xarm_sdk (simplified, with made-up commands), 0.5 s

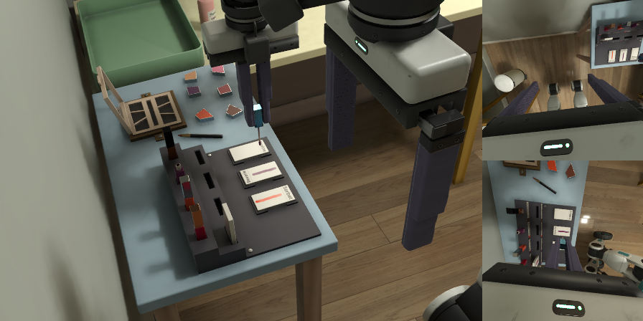R 435 -368 138, 0 0 -100, -100 9 0, 13. L 440 -18 311, 0 0 -100, 0 -100 0, 128. Base. Camera 652 300 691, -19 -71 -68, -94 34 -9
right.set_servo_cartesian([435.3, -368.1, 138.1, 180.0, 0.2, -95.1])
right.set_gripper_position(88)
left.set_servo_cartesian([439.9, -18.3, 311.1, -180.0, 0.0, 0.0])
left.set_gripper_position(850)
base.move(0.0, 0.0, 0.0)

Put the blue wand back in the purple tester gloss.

right.set_servo_cartesian([534.9, -371.9, 165.5, 180.0, 0.0, -95.1])
right.set_gripper_position(56)
left.set_servo_cartesian([440.0, -18.3, 311.0, -180.0, 0.0, 0.0])
base.move(-0.1, 0.0, 0.0)
